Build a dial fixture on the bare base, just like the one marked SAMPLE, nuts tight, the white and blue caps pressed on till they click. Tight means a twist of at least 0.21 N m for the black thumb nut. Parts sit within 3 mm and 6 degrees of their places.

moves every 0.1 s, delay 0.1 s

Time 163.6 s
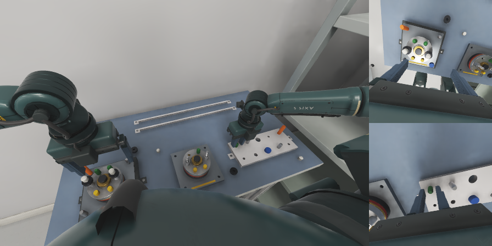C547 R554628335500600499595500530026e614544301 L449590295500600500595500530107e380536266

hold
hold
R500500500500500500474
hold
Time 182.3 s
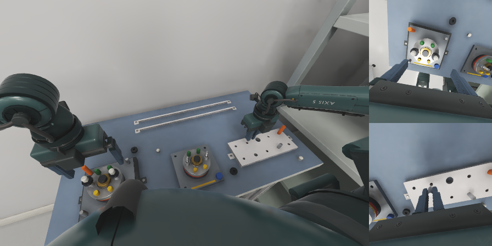C547 R565620338500600499595500530011e620541292 L443590293500600500595500530107e376537260

R461486473
R457494470
R457497470e482498527
R456498469e478497530
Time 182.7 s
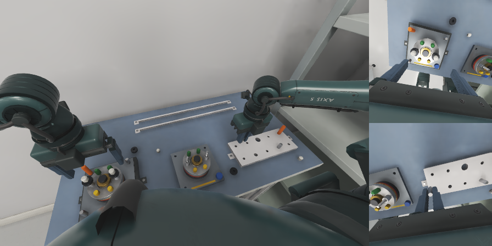C547 R550612328501600499595499530011e617541297 L443590293500600500595500530107e376537260

R457498470e473499532
R456497469e468501534
R456497470e462502535
R457497470e456503534
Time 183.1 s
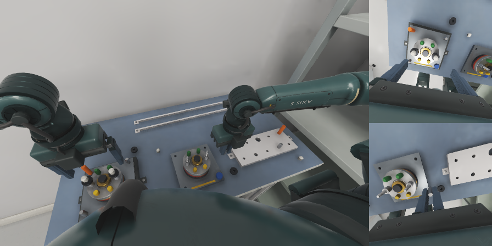C547 R532611315501600499595499530011e605540311 L443590293500600500595500530107e376537260

R457498470e451502533 L500501500
R457500469 Le500501500
R458503470
R463513475
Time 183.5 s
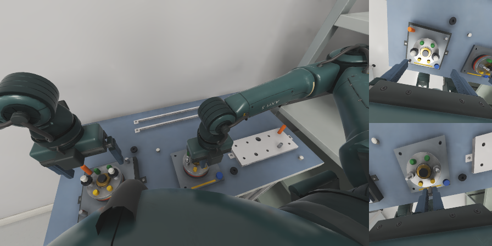C547 R514610302501600500595499531011e584540325 L443589293500600500595500530107e376536260

R470526480
R482528487
R492524494
R498517498
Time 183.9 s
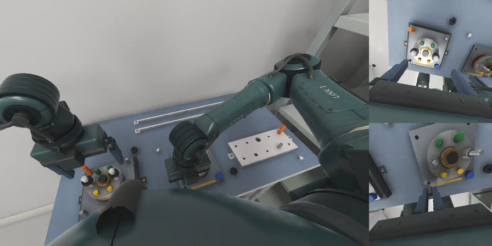C547 R501619294501600499595499531011e565548330 L444590293500600500595500530107e377537260

R499511500
R500506500
R500502500
hold
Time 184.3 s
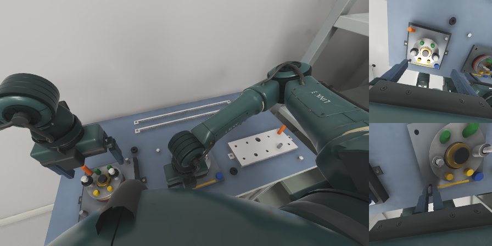C547 R501624293501600499595500530011e564552330 L443590293500600500595500530107e376537260

hold
R500500500
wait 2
R500503500
R500506500
R500508500
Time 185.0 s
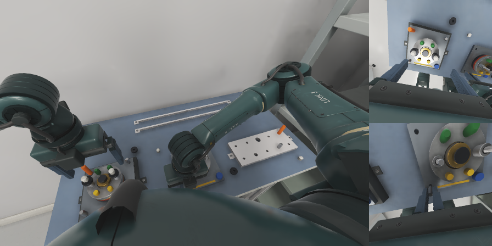C547 R501624293501600499595500530011e564552330 L443590293500600500595500530107e376537260

R499509501
R500509500
R500509500
R500506500
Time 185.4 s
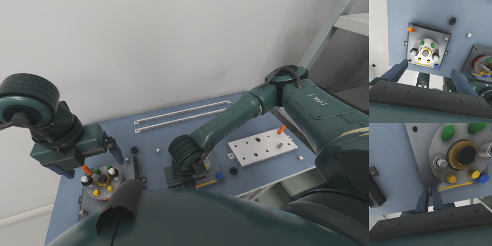C547 R500628293501600499595500530011e564554330 L443590293500600500595500530107e376537260

hold
hold
R500501500500500500514
R500501500500500500509
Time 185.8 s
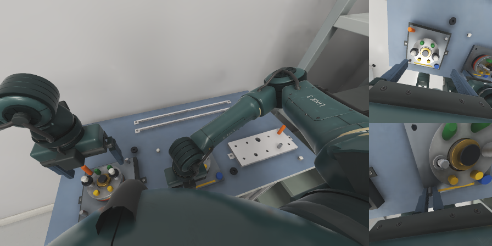C547 R500629293501600499595500530011e563555330 L443590293500600500595500530107e376537260

R500500500
hold
hold
hold
R500486500
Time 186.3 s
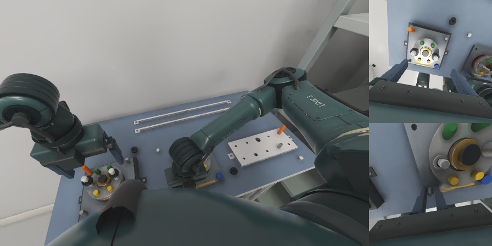C547 R500629293501600499595500531020e564555330 L443590293500600500595500530107e376537260

R502473501500500500505
R512464505500502500500
R525464510500504500500
R538476516500506500500
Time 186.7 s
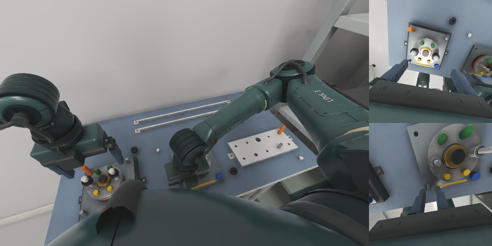C547 R502620294501600499596500530025e567549330 L444590293500600500595500530107e377537260

R546492519500507500500
R550501521500508500500
R550503521500508500500
R550504520500508499500
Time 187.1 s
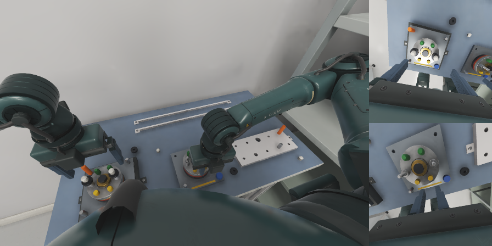C547 R520614302500600499598500520025e591544321 L443590293500600500595500530107e376537260

R550504520500508499500
R550504521500507499500
R551503522500508499500
R551503521500508500500
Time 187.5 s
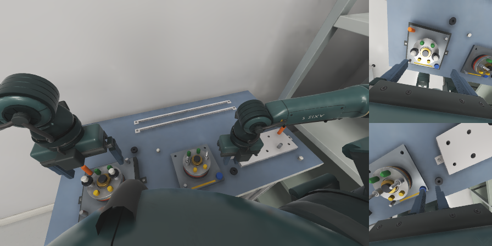C547 R541616310500600499600500509025e614542301 L443590293500600500595500530107e376537260

R550503521500508500500
R550504521500508499500
R550504521500508499500
R550503521500508500500
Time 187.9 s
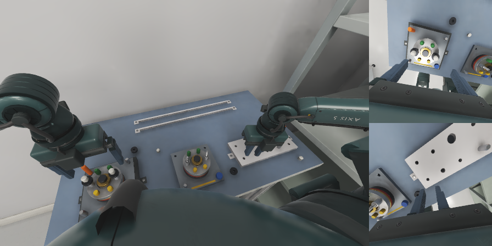C547 R562617319500600499600500497025e624541282 L443590293500600500595500530107e376537260

R551503521501507500500e507500474
R550503521501507499500e505502479
R547503520500507499500e502502487
R537502516500506500500e500501493
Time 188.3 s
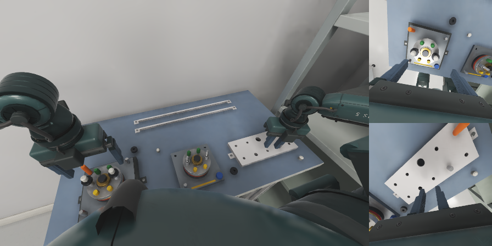C547 R583618327500600499599500486025e628540271 L443589293500600500595500530107e376536260

R527502511500505500500e501500496
R518501508
R511501505500502499500
R505500502
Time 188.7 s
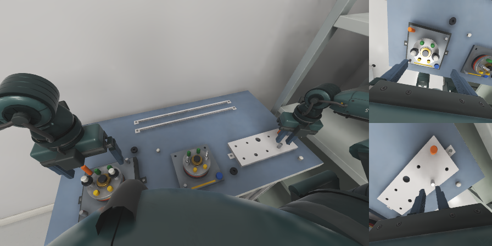C547 R596619332499600499598500480025e628541269 L443590293500600500595500530107e376537260

hold
hold
hold
hold
R501510500
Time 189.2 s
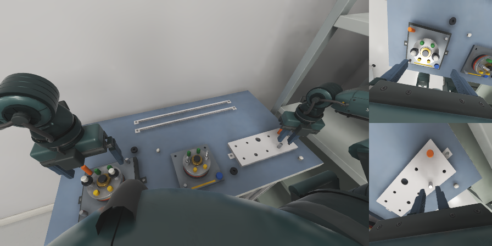C547 R597619333500600499598500479025e628541269 L443590293500600500595500530107e376536260

R501518500
R501518500
R501514500
R500511500
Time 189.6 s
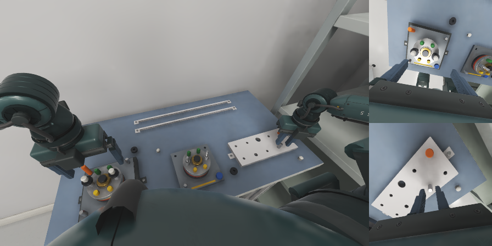C547 R597624333500600499598500479025e628541271 L443590293500600500595500530107e376536260

R500510500
R500507499
hold
R500500500
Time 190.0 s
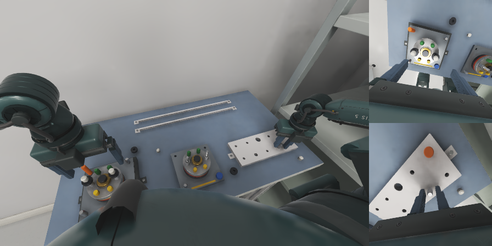C547 R598629333500600499598500479025e627541273 L443590293500600500595500530107e376536260

R500499501500500500474
hold
R500500500
hold
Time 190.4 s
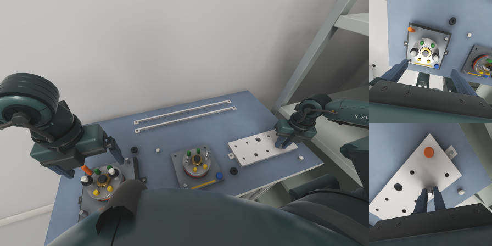C547 R598629333500600499598500479012e627541273 L443590293500600500595500530107e376536260

hold
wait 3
R500488500
R498474500500499500500
R489463500500498500500
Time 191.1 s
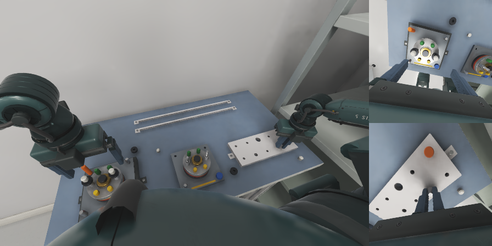C547 R597627333500600499598500479011e627540272 L443590293500600500595500530107e376536260

R477462500500496500500
R463474500500493500500
R453490500500490500500
R448503501500490500500
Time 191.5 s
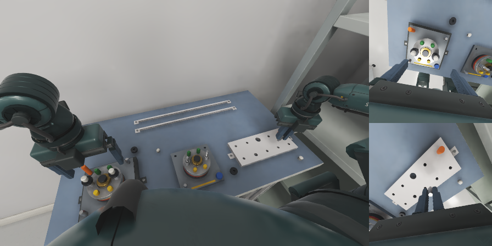C547 R589613333500600499599500484011e628540271 L443590293500600500595500530107e376537260

R448508500500490500500
R448510500500490501500
R447509500500490501500e480500543
R448509500500490501500e475499544
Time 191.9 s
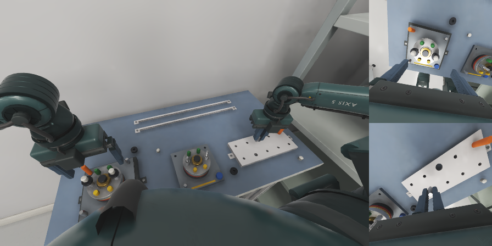C547 R567616333501600499600499499011e622541286 L443590293500600500595500530107e376536260

R448509501500489500500
R449510500500490500500
R448509500500490500500
R450508500500490501500
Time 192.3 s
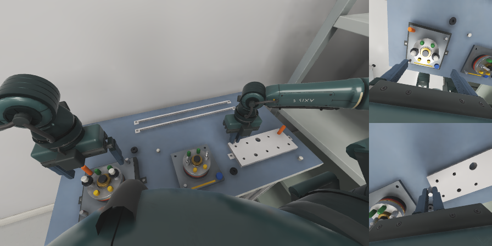C547 R546620333501600499599499514011e611542305 L443590293500600500595500530107e376537260

R452508500500490501500
R463507500500493501500e470502523
R473504500500495500500
R483502500500497500500
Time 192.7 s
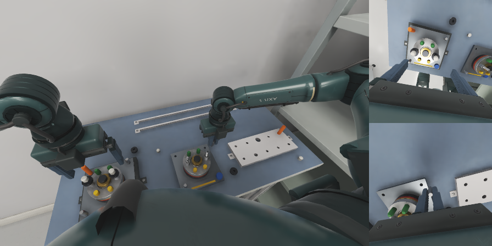C547 R527623333500600499596500527011e596544318 L444590293500600500595500530107e376537260

R489502500500498500500
R495501500
hold
hold
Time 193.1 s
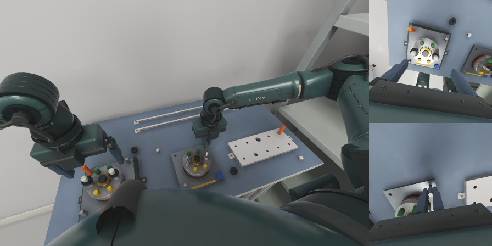C547 R521624333501600499595500530011e591544321 L443590293500600500595500530107e376536260

hold
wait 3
R500503500
R500507500
R500509500
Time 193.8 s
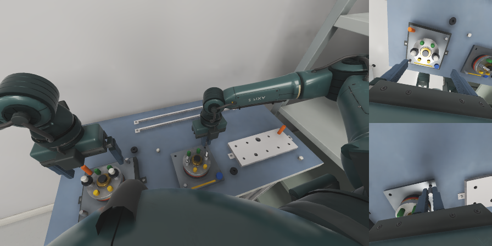C547 R521625333501600499595500530011e591544321 L443590293500600500595500530107e376536260

R500509500
R500509500
R500508499
R500505500
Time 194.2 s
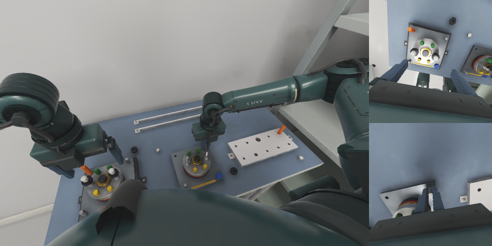C547 R521629333501600499595500530011e590546322 L443590293500600500595500530107e376536260

R500502500
hold
hold
R500501500500500500514
R500501500500500500508
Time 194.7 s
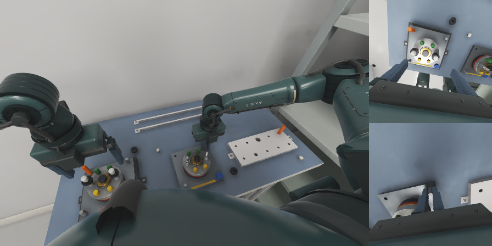C547 R521629333501600499595500530011e590546322 L443590293500600500595500530107e376536260

hold
hold
hold
hold
R501486500
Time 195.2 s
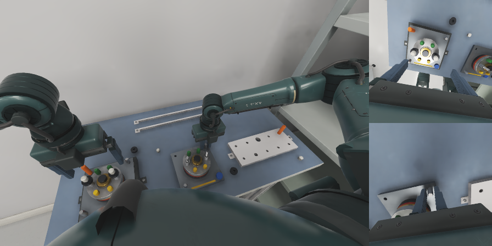C547 R521630333501600499595500530019e590546322 L443590293500600500595500530107e376536260

R504473501500501500507
R520471505500504500500
R537479508500506500500
R549487510500508500500
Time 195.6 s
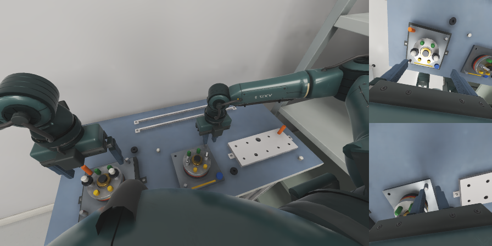C547 R527620335501600499596500526026e594543319 L444590293500600500595500530107e377536260

R553493511500509500500
R554496512500510500500
R554497512500510500500
R554497512500510500500
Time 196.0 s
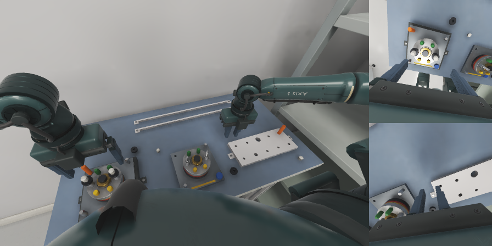C547 R546617339500600499599500515026e610541306 L443590293500600500595500530107e376536260

R554497512500509499500
R554496512500509499500
R554496512500510500500
R554497511500510500500
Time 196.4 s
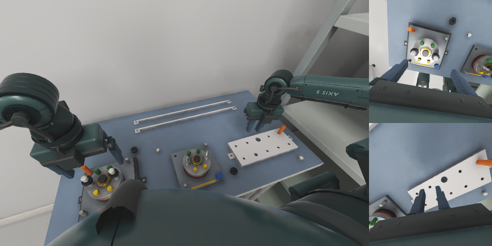C547 R571616344500600499600500500026e620541292 L443590293500600500595500530107e376536260

R554497511500509499500
R553497512500509499500
R550497511500509500500
R540497509500507500500
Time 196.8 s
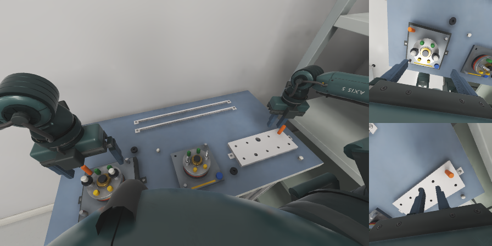C547 R593614349500600499599500486026e624540284 L443590293500600500595500530107e376536260

R530498507500505499500
R520499504500504499500
R512499503
R505499501
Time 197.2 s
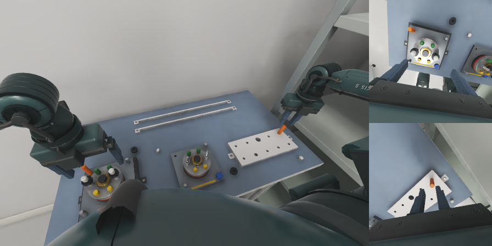C547 R605614351500600499598500479026e625540281 L443590293500600500595500530107e376536260

hold
R500500500
hold
hold
R500510500
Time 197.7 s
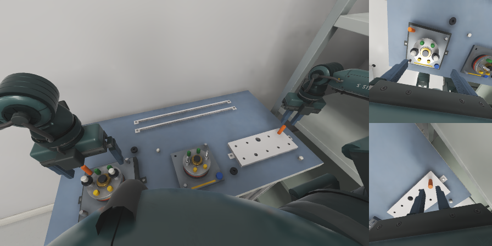C547 R606613351500600499598500479026e625540281 L443590293500600500595500530107e376536260

R501518500
R501520500
R501517501
R500515501
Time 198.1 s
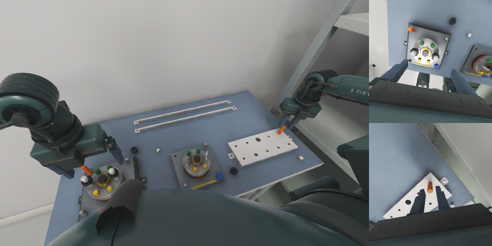C547 R606620351500600499598500479026e624541282 L443590293500600500595500530107e376536260

R499513500
R500509499
hold
hold
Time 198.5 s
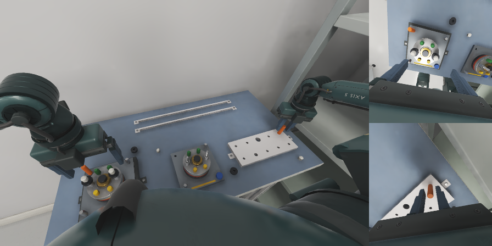C547 R606625351500600499598500479026e623541284 L443590293500600500595500530107e376536260

R500500500500500500473
hold
hold
hold
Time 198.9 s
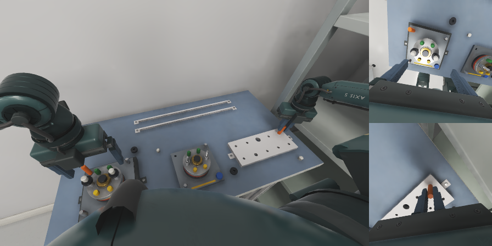C547 R606625351500600499598500479013e623541284 L443590293500600500595500530107e376536260

hold
hold
R500485500
R498470500
R490457498500499500500
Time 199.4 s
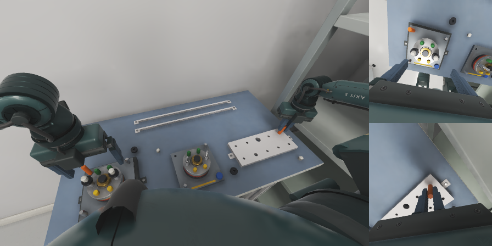C547 R606623351500600499598500479012e624541283 L443590293500600500595500530107e376536260

R480455495500498500500
R466463492500496500500
R454476489499494500500
R447488487499493500500
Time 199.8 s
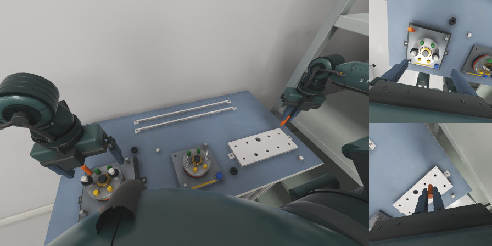C547 R598605350500600500598500482012e625540280 L443590293500600500595500530107e376536260

R445496486500493501500
R444499486500493501500
R444500486499492500500
R445500487499492500500e485499528 Le500500499
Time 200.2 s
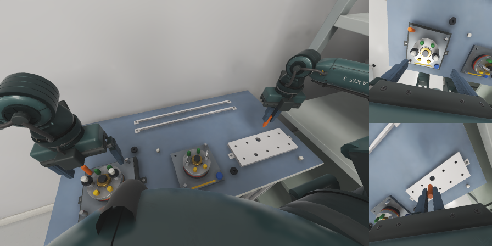C547 R575602344500600500600500492012e623540286 L443590293500600500595500530107e376536260

R444499486500493501500e483498531
R443499486500493501500e479499533
R444499486500493500500e474500536
R444499487500493500500e471499536
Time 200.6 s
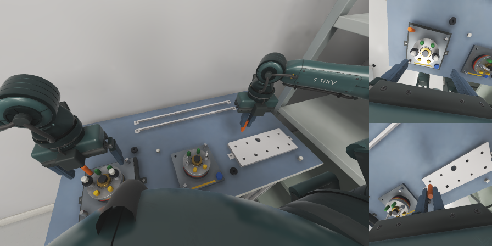C547 R552602339500600499600500503012e615540299 L443590293500600500595500530107e376537260

R445499487500493501500e466499535
R444499486500492501500
R445499486500492501500
R444500486500493500500
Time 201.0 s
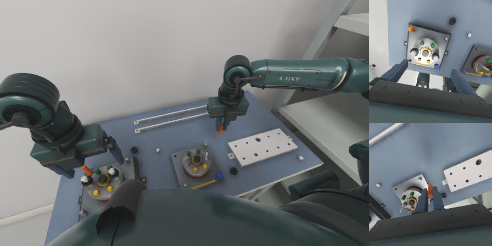C547 R529602333501600499599499513012e601540314 L443590293500600500595500530107e376537260

R445500487500493500500
R444502486500493501500e448499525
R447507487500493501500e448501519
R456521489500494500500
